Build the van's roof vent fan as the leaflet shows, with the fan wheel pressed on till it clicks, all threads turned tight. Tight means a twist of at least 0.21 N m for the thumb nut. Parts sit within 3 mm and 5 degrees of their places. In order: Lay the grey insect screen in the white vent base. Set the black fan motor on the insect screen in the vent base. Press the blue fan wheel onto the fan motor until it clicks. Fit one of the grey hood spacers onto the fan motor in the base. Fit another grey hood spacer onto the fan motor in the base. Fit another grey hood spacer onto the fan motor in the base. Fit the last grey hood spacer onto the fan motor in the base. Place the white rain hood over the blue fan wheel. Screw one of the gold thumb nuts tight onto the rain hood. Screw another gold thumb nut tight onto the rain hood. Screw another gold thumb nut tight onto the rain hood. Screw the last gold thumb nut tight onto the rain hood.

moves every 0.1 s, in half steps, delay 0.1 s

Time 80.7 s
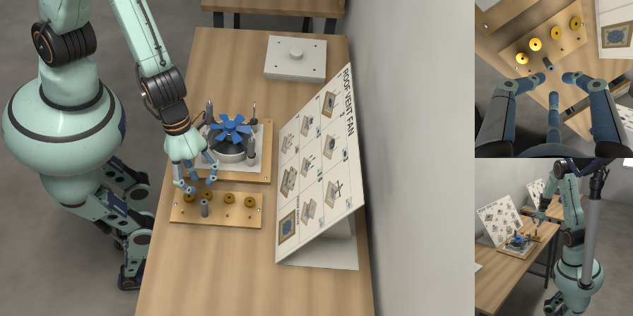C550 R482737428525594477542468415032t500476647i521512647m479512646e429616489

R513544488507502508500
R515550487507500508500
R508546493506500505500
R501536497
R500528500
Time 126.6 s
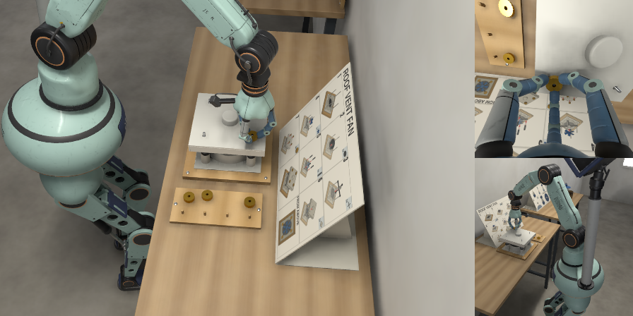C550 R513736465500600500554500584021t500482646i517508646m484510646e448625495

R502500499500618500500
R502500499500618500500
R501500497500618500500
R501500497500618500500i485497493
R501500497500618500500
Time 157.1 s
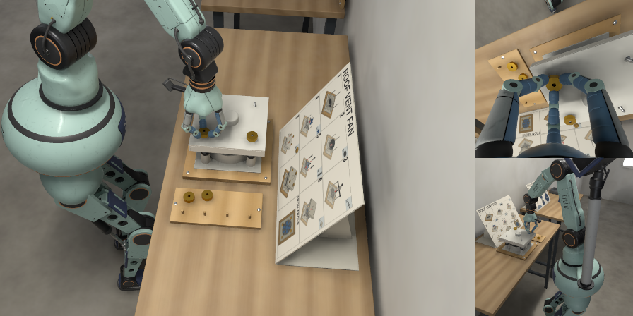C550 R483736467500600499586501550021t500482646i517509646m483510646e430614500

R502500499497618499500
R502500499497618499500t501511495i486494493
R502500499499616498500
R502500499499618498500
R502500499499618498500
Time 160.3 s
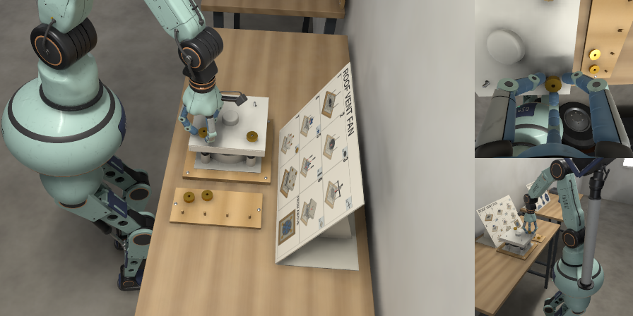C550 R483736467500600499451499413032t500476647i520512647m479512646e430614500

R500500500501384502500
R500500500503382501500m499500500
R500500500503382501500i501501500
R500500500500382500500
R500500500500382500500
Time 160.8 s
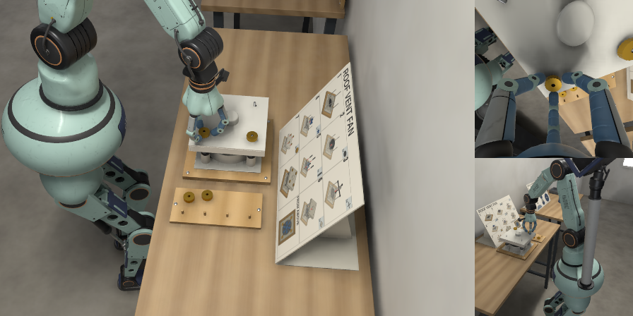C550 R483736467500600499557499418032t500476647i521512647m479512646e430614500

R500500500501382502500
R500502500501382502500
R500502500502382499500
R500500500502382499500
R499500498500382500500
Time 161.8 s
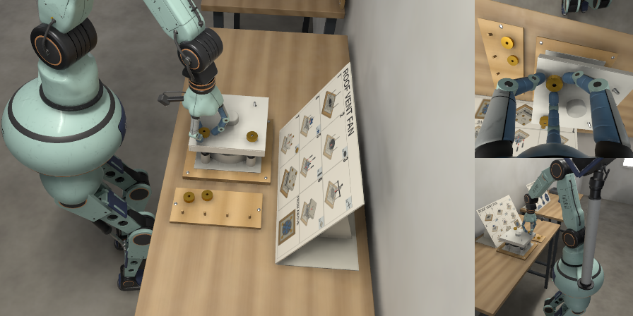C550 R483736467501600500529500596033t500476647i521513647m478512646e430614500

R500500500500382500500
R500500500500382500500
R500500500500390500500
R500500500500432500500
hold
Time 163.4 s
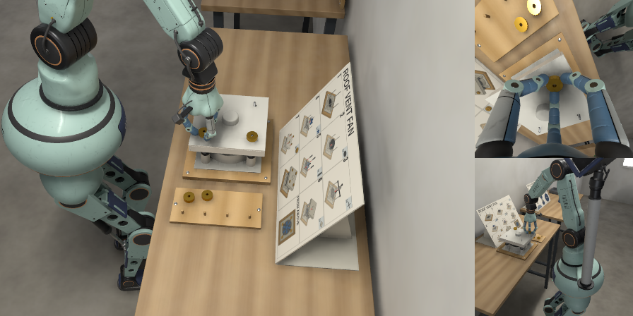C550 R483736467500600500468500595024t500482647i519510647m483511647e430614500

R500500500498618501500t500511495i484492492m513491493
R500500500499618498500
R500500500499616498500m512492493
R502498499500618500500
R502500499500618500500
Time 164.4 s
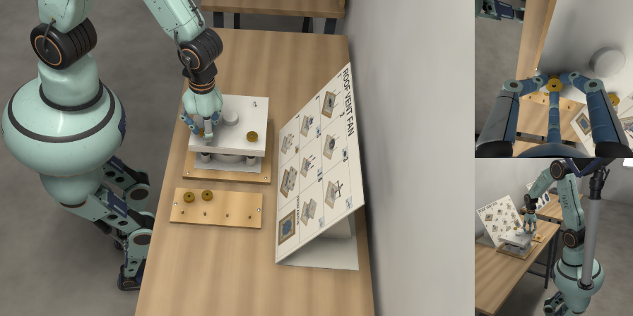C550 R483736467500600500594500466021t500482647i518509647m484510646e430614500

R499498498500618500500
R499500498499618498500
R499500498498618501500
R499498498498618501500
R499498498500618500500
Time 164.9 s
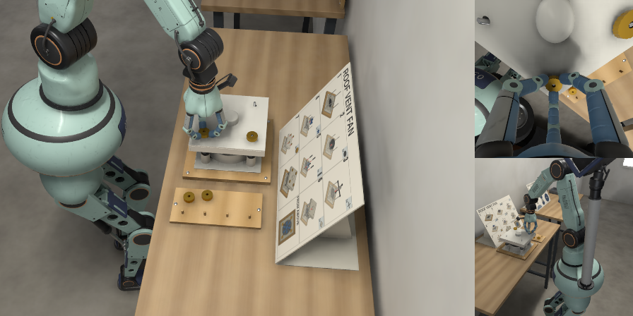C550 R483736467500600500510500400021t500482647i517509646m483509646e430614500

R499498498500618500500
R499500498498620501500
R499498498498618501500
R498498501498618501500
R500498500498618501500
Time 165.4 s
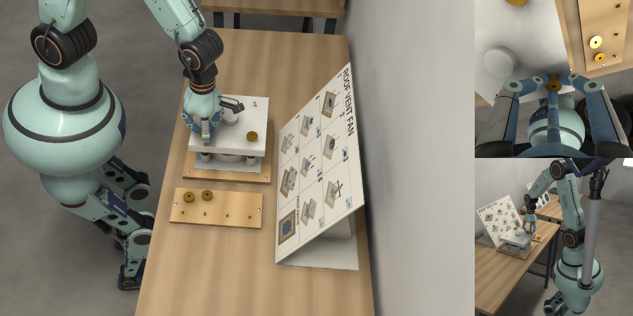C550 R483736467500600500415500448021t500482647i516509646m482509646e430614500

R500498500500618500500t500511495m513493494
R500498500499610498500
R500498500498568501500
R500498500500524500500
R500498500500504500500t500509496i489495495m511493494
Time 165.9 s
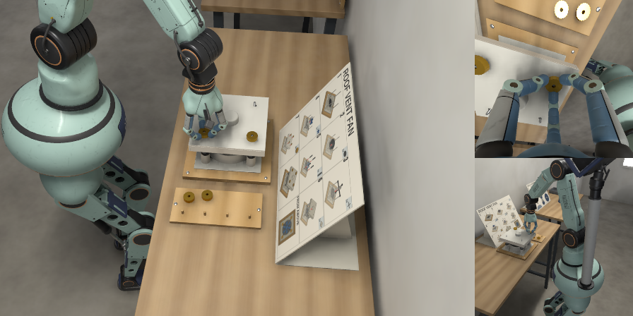C550 R483736467500600500405500531021t500482646i516509646m482509646e430614500

Rt500507497i491496496m509494496
hold
hold
Rm509494495
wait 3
Rt500504499i495497498m505497498
Rt500499500i499500500m500500501
R500498500500498500500t500498500i502501500m498501500
R500498500500490500500t500496500i504502500m497502500
R500498500500452500500t500496499m497502499
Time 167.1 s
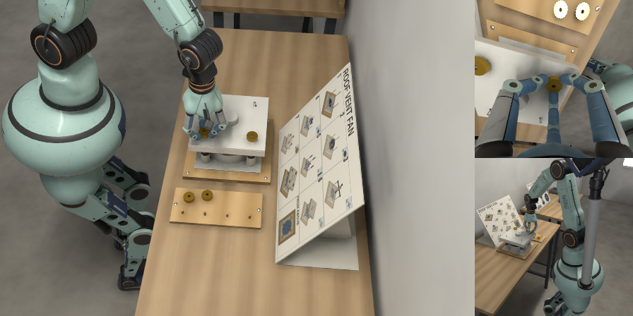C550 R483736467500600500405500531025t500480647i518510647m481510647e430614500

R500500500500408500500t500496500i503502500
R500500500500388500500m499501500
R498500501502384499500
R498500501502382499500
R500500500500382500500
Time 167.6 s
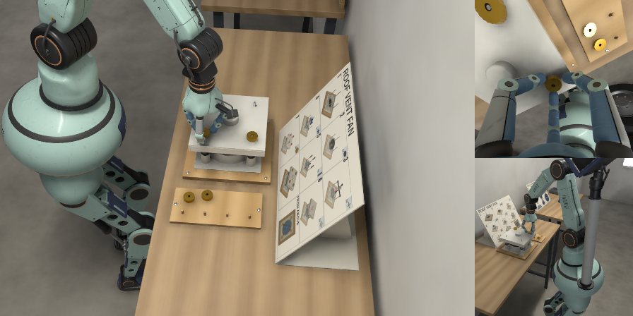C550 R483736467500600500412500453033t500476647i521513647m478512646e430614500

R500500500500382500500
R500500500500384500500
R500500500502384499500
R500500500502382499500
R500500500500382500500
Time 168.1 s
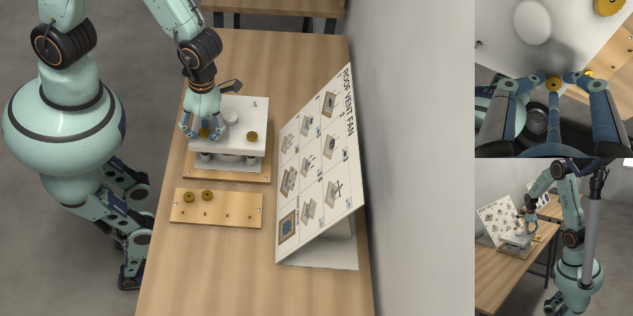C550 R483736467500600500503500400033t500476647i521513647m478512647e430614500

R500500500500382500500
R500500500500382500500
R500500500500382500500
R500500500500382500500
R500500500500382500500
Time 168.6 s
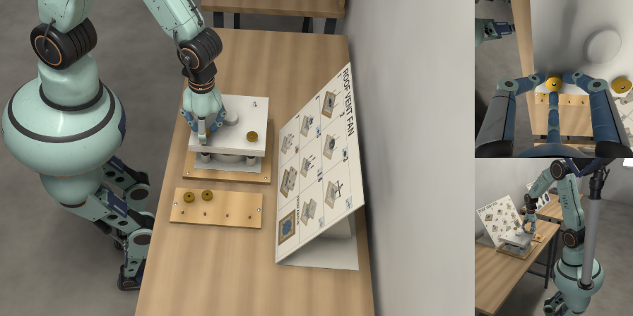C550 R483736467500600500591500460033t500476647i521513647m478512647e429614500

R500500500500382500500
R500500500501382502500
R500500500501382502500
R500500500502382499500
R500500500502382499500
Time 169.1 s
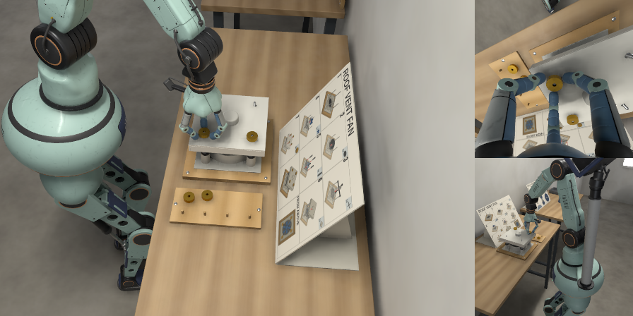C550 R483736467500600500576500564033t500476647i521513647m478512647e430614500

R500500500500384500500
R500500500500384500500
R500500500500384500500
R500500500500382500500
R500500500500390500500
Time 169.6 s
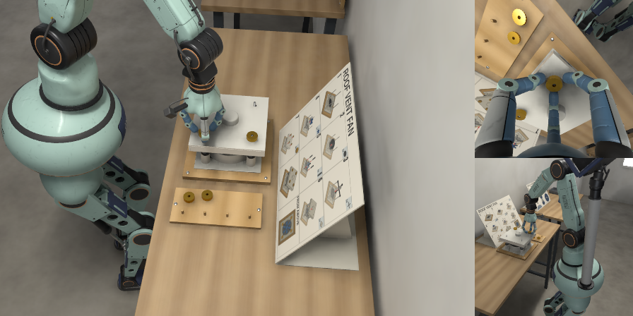C550 R483736467500600500476500597033t500476647i521513647m478512647e430614500

R500500500502432499500
hold
R500500500499496498500
hold
hold
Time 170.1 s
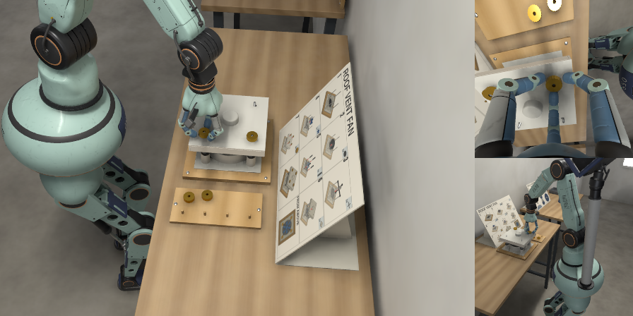C550 R483736467500600500430500571033t500476647i521513647m478512647e430614500

hold
hold
hold
R500502500
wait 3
Rt500505500i495497500m504498500
R500500500500502500500
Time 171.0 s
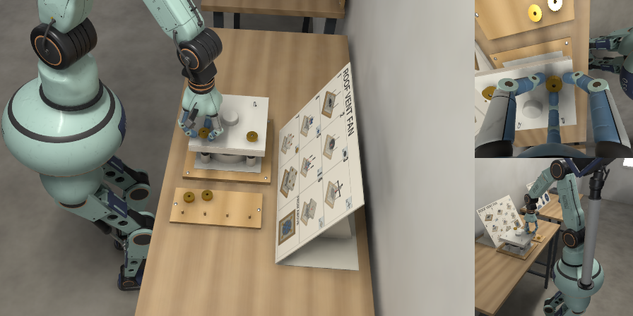C550 R483736467501600500430500571033t500476647i521513647m478512647e430614500

Rt500505500i495497500m505498500
R500500500500510500500t500503500i495496500m505498500
R500500500501550502500t500500499i499499500m502499500
R500500500501592502500t500505498i494496497m505497498
R500500500500612500500t500509496i488495493m509493494
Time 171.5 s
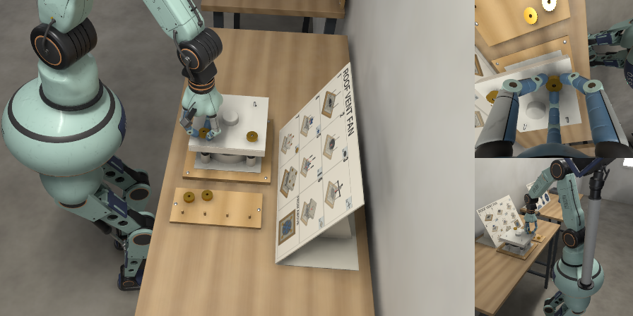C550 R483736467500600500444500583024t500480647i517509648m483511647e430614500

R500500500500618500500t500512495i483494491m513490492
R500500500500618500500
R502498499500618500500t500510496
R502498499500618500500
R502500499500618500500i484495493
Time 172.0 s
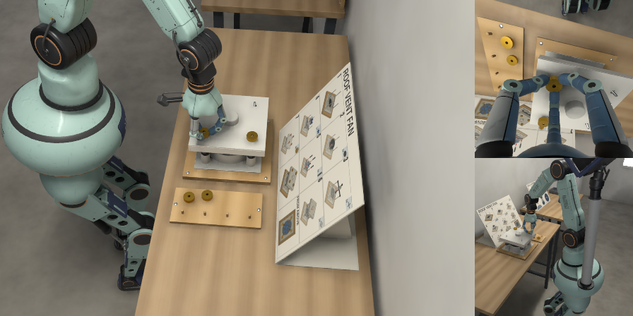C550 R483736467501600501547499588021t500482646i516508647m483511646e430614500

R502500499500618500500m512490493
R502498499500618500500
R501498497500618500500
R501500497500620500500i484496492
R501500497500618500500
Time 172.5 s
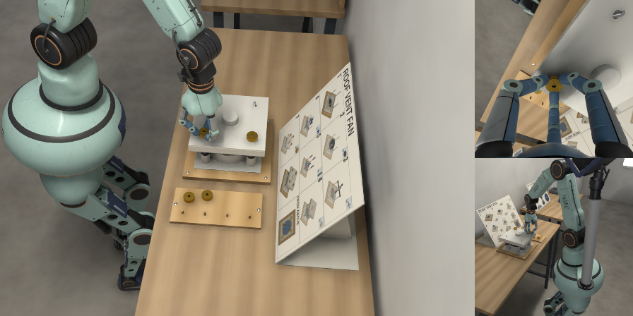C550 R483736468501600500600499495021t500482646i516508647m483510646e430614500

R501498497500618500500
R501498496500618500500
R499500496500618500500
R499500496500618500500i484497493
R499498498500618500500
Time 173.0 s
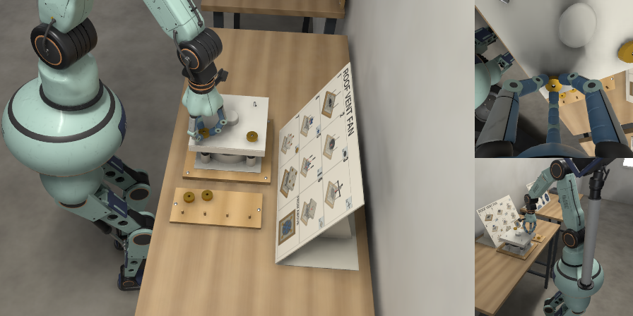C550 R483736467501600500539500408021t500482646i516508646m483510646e430614500

R497498499500618500500
R497500499500616500500
R497500499500618500500
R497498499500620500500
R498498501501618502500
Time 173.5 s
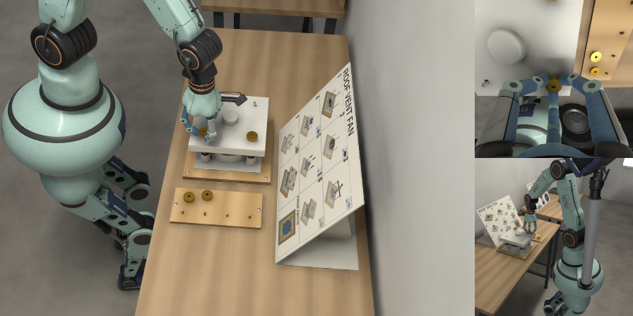C550 R484737467501600500434501425021t500482646i515509646m482509646e430614500

R498500501501618502500
R498500501498618501500
R499498503498608501500
R499498503500566500500
R499500503500524500500
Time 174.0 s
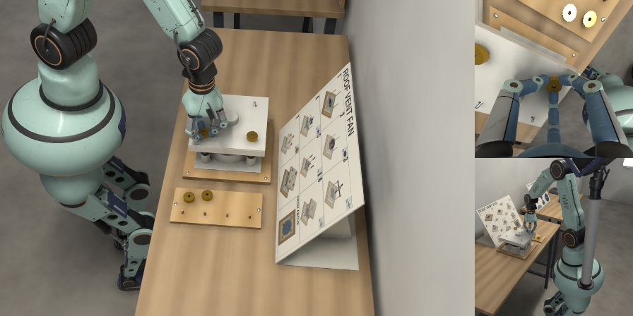C550 R483737467501600499403501524021t500482646i515509647m482510646e430614500

hold
hold
R500500500500500500500
hold
hold
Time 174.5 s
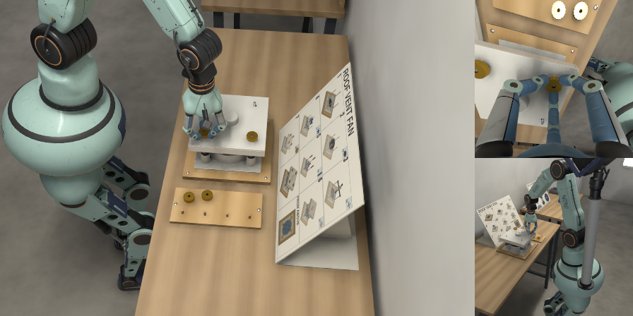C550 R483737467501600499406501535021t500482646i515509647m482510646e430614500

hold
R501500502t500508496i487496494m512493494
R501498502501498502500t500503499i495499498m505497498
Rt500499500i501500500m499500500
R501500502500490500500t500497500i502501500m498501500
R499500503500450500500t500495500i504502500m496502500
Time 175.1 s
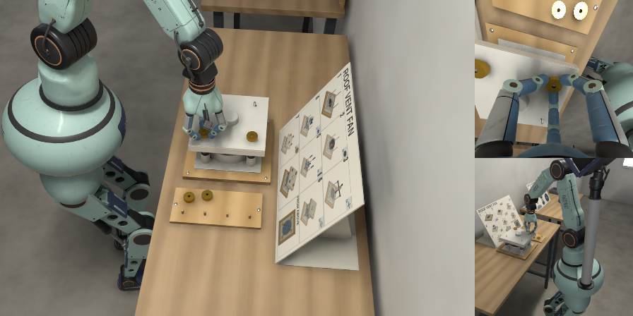C550 R483736467500600500406500533023t500481647i516510647m481510647e430614500

R499500503500406500500
R500500500500388500500m499501500
R502500499500384500500t500499500i503502500
R500500500501382502500t500499500i502501500
R500500500501382502500
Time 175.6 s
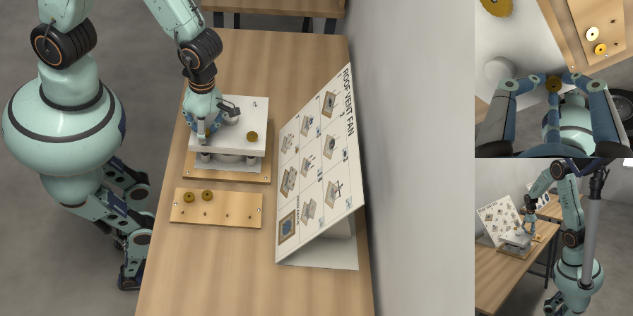C550 R483736467500600499416500445031t500477647i520512647m478512647e430614500

R500500500500382500500t500499500
R500500500500382500500m500501500
R500500500500382500500
R500500500500380500500
R500500500501382502500
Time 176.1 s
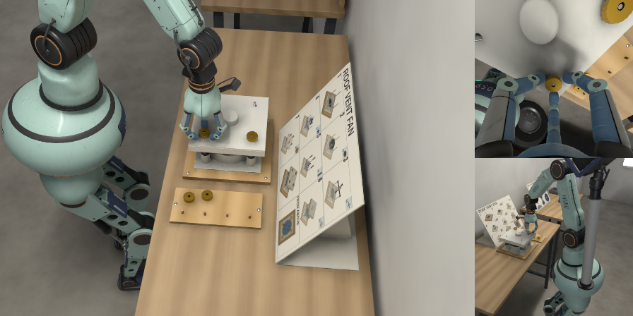C550 R483737467501600499513499401033t500476647i521513647m479512647e430614500

R500498500501384502500
R500500500500382500500
R500500500500382500500
R500500500500384500500
R500500500501384502500
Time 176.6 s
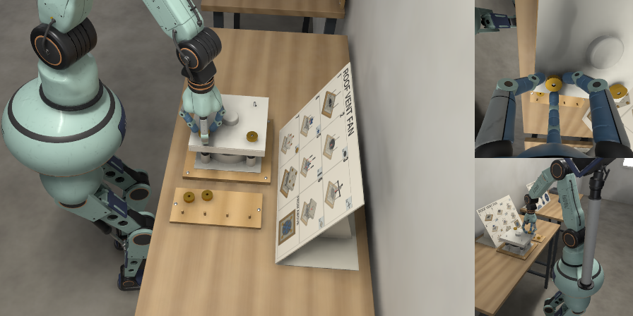C550 R483736467501600499595498468033t500476647i521513647m479513647e429614500

R500500500501380502500
R500500500500380500500
R500500500500382500500
R500500500500382500500
R500500500500382500500
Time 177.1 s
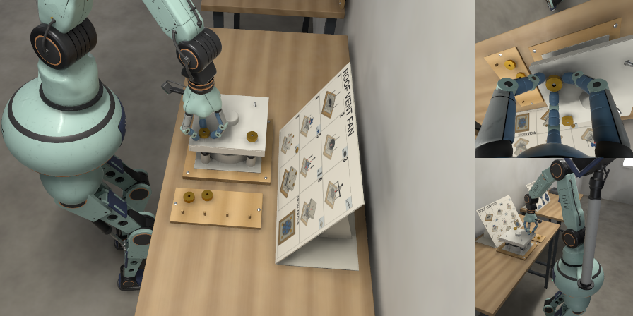C550 R483736467501600500569499572033t500476647i521513647m479513647e429614500

R500500500498382501500
R500500500498384501500
R500500500500382500500
R500500500500380500500
R500500500500392500500
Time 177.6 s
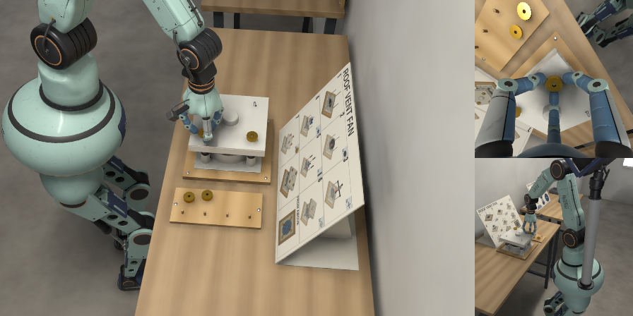C550 R483736467501600500465500594033t500476647i521513647m479513647e430614500

R500500500500432500500
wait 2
R500500500500500500500
hold
Rt500505500i495497500m504497500
hold
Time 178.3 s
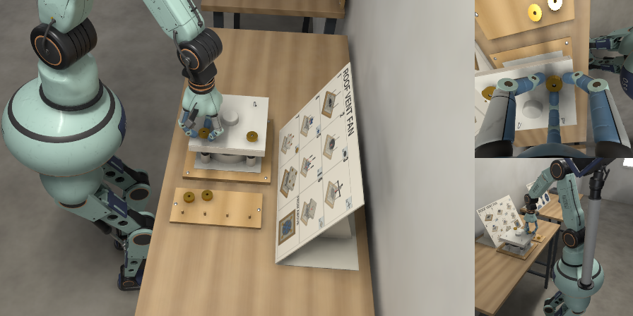C550 R483736467501600500430500571033t500476647i521513647m479513647e430614500

Rt500505500i495497500m504497500
R500500500500502500500t500505500i495497500m505497500
R500500500500510500500t500501500i498499499m501499499
R500500500500550500500t500504498i493496497m506497497
R500500500500592500500t500508496i488493493m511494494
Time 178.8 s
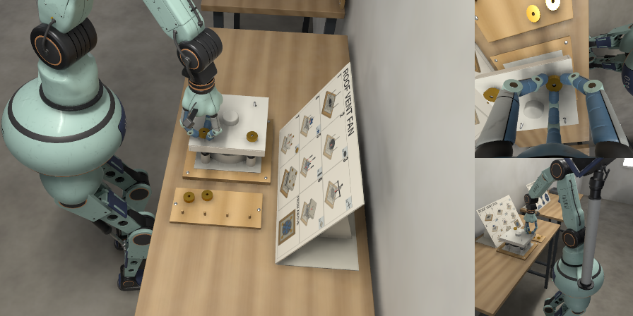C550 R483736467501600500436500577024t500480647i517510648m482510647e430614500

R500500500500612500500t500511494i484492491m514492492
R500500500500618500500m513492493
R500498500501618502500t500510495
R500498500501618502500t500510496
R500498500500620500500
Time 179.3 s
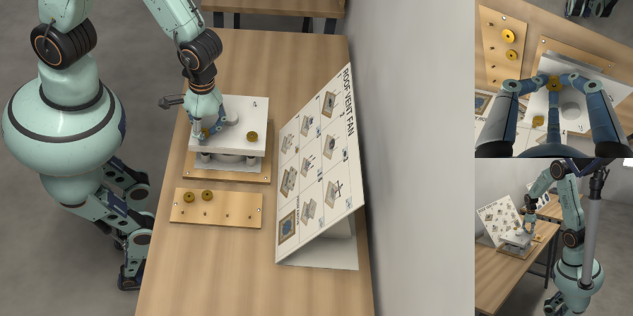C550 R483737467500600500537500593021t500482646i516509647m483509646e430614500

R500498500500620500500
R502498499500618500500
R502498499500616500500
R500498500500618500500
R500498500500620500500
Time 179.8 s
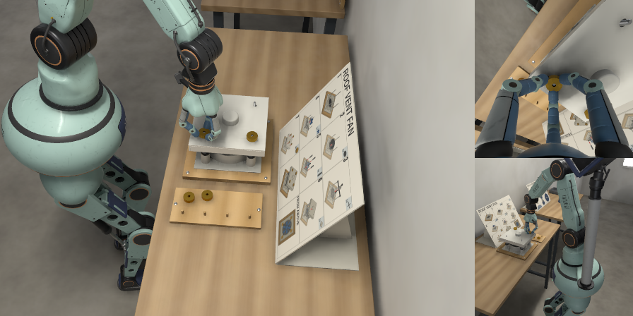C550 R483737467501600500600499507021t500481646i516509647m484509646e430614500

R502498499500618500500
R502498499500618500500
R502498499500618500500t500511495m512495494
R501498497500618500500
R501498497499620498500
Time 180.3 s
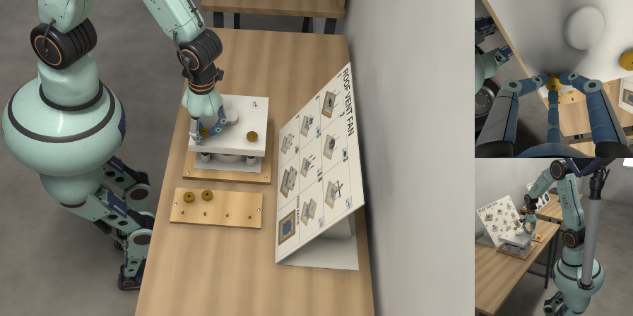C550 R483737467501600501550500413021t500481646i516509646m483508646e430614500

R502498499499620498500
R502498499500618500500
R501498497501618502500
R501498497500618500500
R499498498498618501500
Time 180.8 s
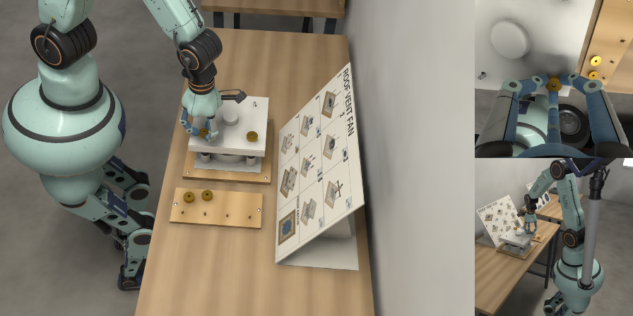C550 R483737467501600500443501418021t500481646i516509646m483509646e430614500

R499498498500616500500
R499498498500620500500
R499498498500618500500
R499498498500608500500
R499498498500570500500
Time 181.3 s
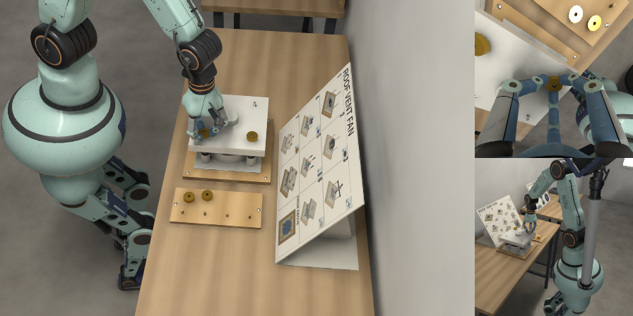C550 R483737467501600500401501515021t500482646i516509646m483509646e430614500

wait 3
Rt500505498i493496497m507497497
Rt500499500i499500500m501500500
Rt500498500i502501500m498501500
R500498500501490502500t500496500i503502500m497502500
R500500500500450500500
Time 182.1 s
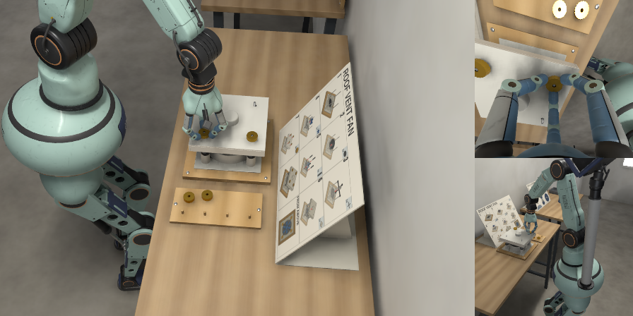C550 R483736467501600500406501533025t500480646i517511647m481510647e430614500

R500500500500406500500i502501500m498501500
R498500501498386501500t500499500
R500500500498384501500t500499500i502501500m500501500
R500500500500382500500t500498500
R500500500500380500500i502500500
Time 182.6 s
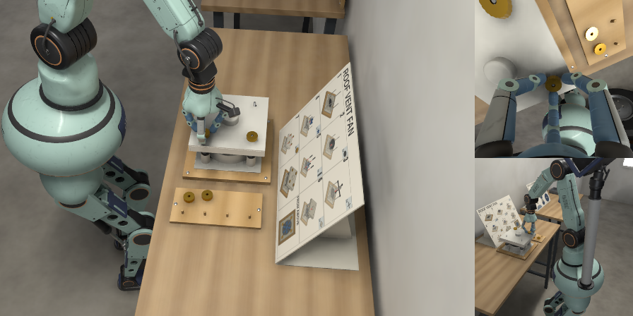C550 R483736467501600499416500446031t500477646i520512647m479512646e430614500

R500500500500382500500
R500500500500382500500
R500500500500382500500
R500500500500382500500
R500500500500382500500
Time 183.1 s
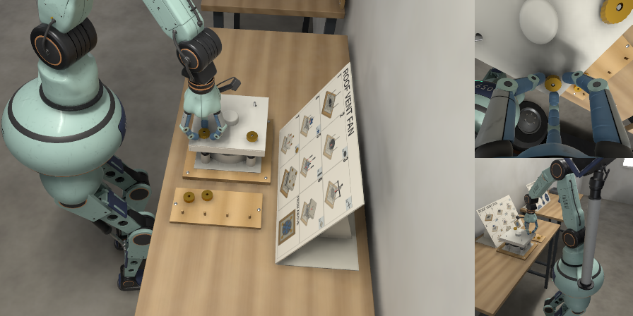C550 R483736467501600499513499401032t500475646i521512647m479512646e430614500

R500500500500382500500
R500500500500384500500
R500500500500382500500
R500500500500382500500
R499500498500382500500
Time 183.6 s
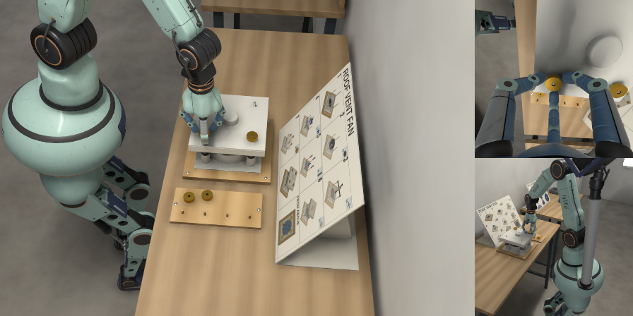C550 R483736467502600500595498468032t500475646i521512647m479512646e429614500

R499500498500384500500
R500500500500380500500
R501500502498382501500
R500500500498384501500
R500500500500382500500
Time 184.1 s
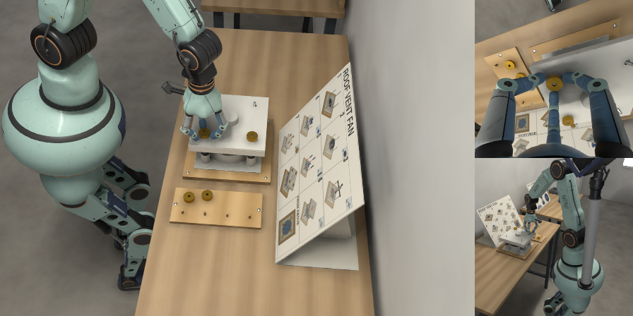C550 R483736467501600500570499571032t500475646i521512647m479512646e430614500

R500500500500380500500
R500500500499382498500
R500500500499384498500
R500500500500382500500
R500500500500390500500
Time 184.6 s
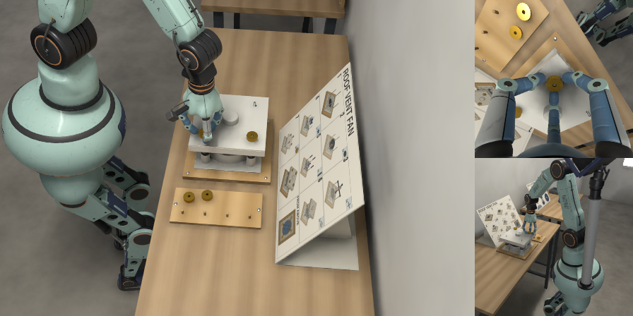C550 R483736467501600500465500594032t500475646i521512647m479512646e430614500

R500500500500434500500
R500498500500478500500
R500498500500496500500
R500500500
Rt500504500i495497500m504498500
hold
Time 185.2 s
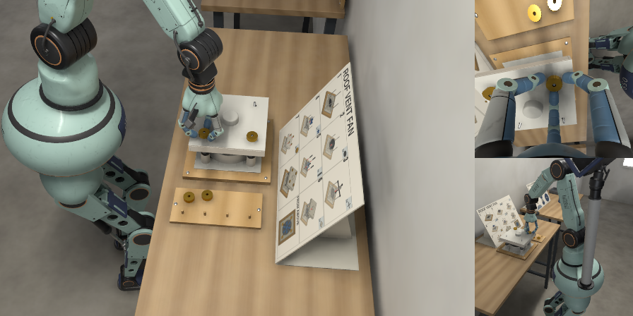C550 R483736467500600501430500572032t500475646i521512647m479512646e430614500

Rt500504500i495497500m504498500
R500500500500502500500t500504500m504497500
R500500500500510500500t500504500i499500499m500499500
R500500500498548501500t500504500
R500500500498590501500t500502499i494497498m505497498
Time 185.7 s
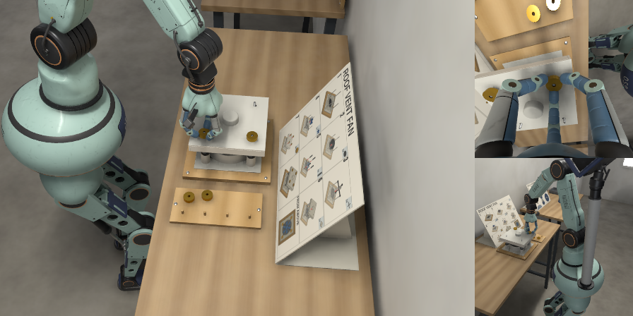C550 R483736467500600501433500574024t500481647i518510647m482511647e430614500

R500502500500612500500t500505497i488494495m511493495
R500502500500616500500t500509495i484491492m516490492
R500500500500618500500t500510495
R500500500501616502500
R500500500501616502500i484494493m514492493
